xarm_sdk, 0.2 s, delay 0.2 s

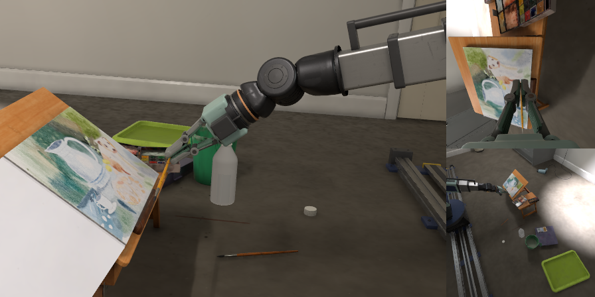R 764 -146 293, 78 -2 -63, -63 -5 -78, 2. Base. Camera 645 830 614, 3 -95 -30, -100 -6 7
arm.set_servo_cartesian([764.0, -145.8, 292.9, -129.1, -2.8, -89.0])
arm.set_gripper_position(18)
base.move(0.0, 0.0, 0.0)

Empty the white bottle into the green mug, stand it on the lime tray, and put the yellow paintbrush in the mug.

arm.set_servo_cartesian([731.1, -148.1, 379.0, -134.7, -17.9, -85.5])
arm.set_gripper_position(0)
